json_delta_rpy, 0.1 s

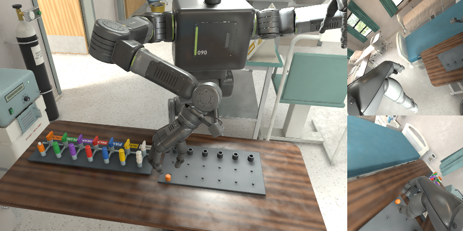R 518 -202 933, 0 0 -100, 21 -98 0, 32, tips 14 23 125, 24 70 125, 6 70 125, -10 40 66, -22 39 60. L 354 270 1225, 0 0 -100, -100 0 0, 96, tips 15 12 123, 21 -106 124, 4 -106 125, -13 -107 122, -28 -104 102. Base. Camera 1052 -239 1476, -82 8 -57, 9 100 0

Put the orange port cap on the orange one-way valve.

{"right": {"position": {"x": -1.0, "y": -1.7, "z": -0.1}, "grip": 0.33}}
